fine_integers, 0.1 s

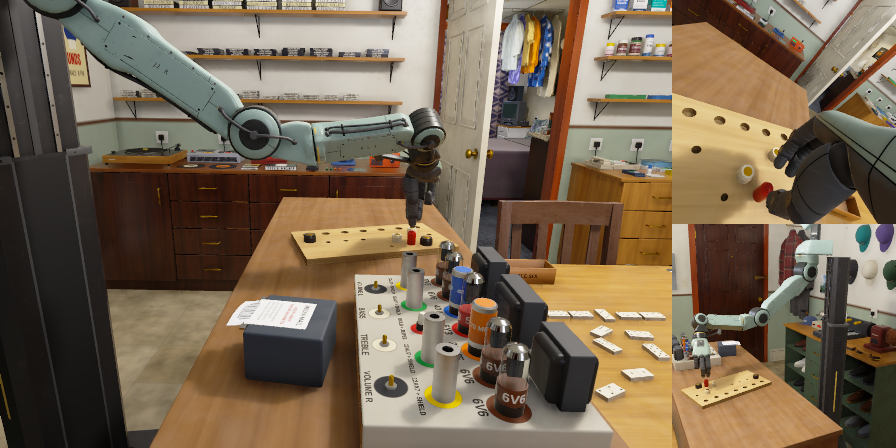R 619 453 89, -1 5 -100, -18 98 5, 30, tips 20 32 149, 31 81 150, 8 81 150, -14 48 79. Base. Camera 863 -609 388, -38 88 -29, 92 40 1
61908,45298,8929,2771,-31264,-803,2965,1968,3187,14861,3095,8052,14982,819,8071,14989,-1381,4835,7941,0,0,0

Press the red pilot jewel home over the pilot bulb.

61980,45119,8917,2763,-31262,-806,2956,1965,3178,14862,3092,8056,14980,817,8120,14997,-1383,4833,7950,4,-1,-3
